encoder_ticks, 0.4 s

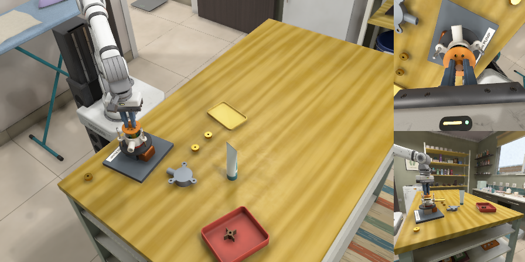R joints 30 1 105 0 74 -156, 418 -207 166, 1 0 -100, -81 -58 -1, 14. Torso joints 459. Camera 1236 -738 1025, -49 52 -70, 77 63 -7
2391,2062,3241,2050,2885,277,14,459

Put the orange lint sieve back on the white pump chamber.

2391,2072,3277,2050,2840,276,0,459
